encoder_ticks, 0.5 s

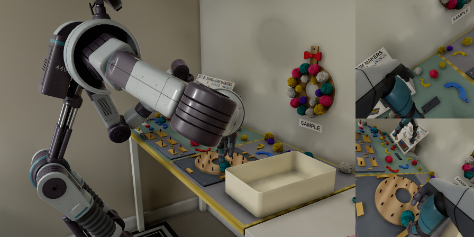R joints 56 79 -60 135 49 -44 26, 484 -252 88, -1 0 -100, 79 61 0, 43, tips 21 26 153, 34 90 155, 9 90 154. L joints 40 17 -14 126 11 -102 21, 641 173 151, 0 1 -100, -100 0 0, 119, tips 21 14 152, 30 -130 154, 6 -130 154. Torso joints 482. Base. Camera -213 -1273 620, 42 86 -29, 89 -45 -5
2680,2951,1362,3585,2603,1550,2349,43,21,26,153,34,90,155,9,90,154,2505,2245,1892,3477,2174,887,2287,119,21,14,152,30,-130,154,6,-130,154,482,0,0,2048

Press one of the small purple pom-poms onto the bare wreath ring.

2686,2904,1379,3571,2561,1485,2422,38,21,31,153,33,87,154,9,87,154,2506,2245,1893,3476,2174,888,2287,119,21,14,152,30,-130,154,6,-130,154,482,0,0,2048
